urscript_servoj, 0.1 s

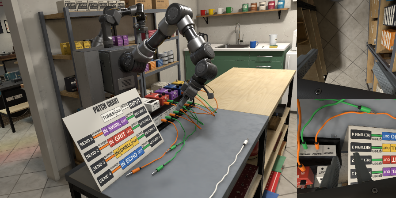R joints -19 137 -81 102 -15 63 -47, 37 -640 184, -35 48 -80, -78 -62 -3, 28. L joints 148 18 -137 79 -84 56 130, 528 285 405, 0 0 -100, 0 100 0, 110. Torso joints 710. Base. Camera -680 -1401 576, 55 77 -31, 79 -60 -9
servoj([-0.3266, 2.3840, -1.4052, 1.7860, -0.2625, 1.1066, -0.8224]) # right
rq_move(190) # right
servoj([2.5778, 0.3103, -2.3981, 1.3742, -1.4663, 0.9828, 2.2685]) # left
rq_move(0) # left
set_torso([0.710])
set_base([0.000, 0.000, 0.0000])

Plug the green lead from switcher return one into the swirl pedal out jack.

servoj([-0.5158, 2.2725, -1.4664, 1.6290, -0.2074, 1.0718, -1.1253]) # right
servoj([2.5790, 0.3122, -2.3978, 1.3765, -1.4666, 0.9823, 2.2687]) # left
set_base([0.000, 0.000, -0.0003])
